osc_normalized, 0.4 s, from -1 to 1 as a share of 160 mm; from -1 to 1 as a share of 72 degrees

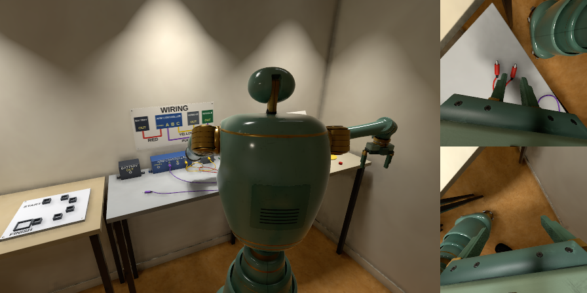R 314 -597 122, 0 0 -100, 0 -100 0, 110. L 382 49 51, 0 1 -100, -90 44 0, 28. Base. Camera -709 174 646, 93 1 -38, 1 -100 0

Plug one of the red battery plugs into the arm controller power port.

[0.000, 0.000, 0.000, 0.000, 0.000, 0.000, -1.00, 0.005, -0.004, -0.215, 0.000, 0.000, 0.000, 0.49, 0.000, 0.000, 0.000]
